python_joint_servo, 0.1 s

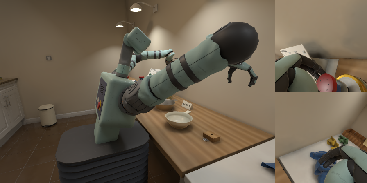R joints 150 83 -109 111 -136 119 -94, 543 -306 1100, 32 11 -94, 32 -95 0, 60, tips 12 3 104, 18 75 106, 3 75 105. L joints 135 66 -115 65 -123 101 -137, 662 390 1059, -6 2 -100, -58 -81 2, 38, tips 13 -13 105, 18 -63 105, 4 -64 106. Torso joints 139. Base. Camera -73 -658 1210, 35 90 -25, 93 -37 -2
right.servo_j([2.617, 1.447, -1.905, 1.930, -2.373, 2.072, -1.645])
right.gripper.move(0.060)
right.move_thumb(0.012, 0.003, 0.104)
right.move_index(0.018, 0.075, 0.106)
right.move_middle(0.003, 0.075, 0.105)
left.servo_j([2.351, 1.146, -2.005, 1.136, -2.143, 1.767, -2.398])
left.gripper.move(0.038)
left.move_thumb(0.013, -0.013, 0.105)
left.move_index(0.018, -0.063, 0.105)
left.move_middle(0.004, -0.064, 0.106)
torso.move(0.139)
base.move(0.000, 0.000, 0.000)

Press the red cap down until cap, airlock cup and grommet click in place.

right.servo_j([2.618, 1.448, -1.905, 1.931, -2.373, 2.073, -1.645])
right.move_thumb(0.013, 0.003, 0.104)
right.move_middle(0.003, 0.076, 0.105)
left.servo_j([2.348, 1.149, -2.004, 1.140, -2.143, 1.764, -2.393])
left.gripper.move(0.023)
left.move_thumb(0.013, -0.025, 0.103)
left.move_index(0.018, -0.056, 0.104)
left.move_middle(0.004, -0.059, 0.105)
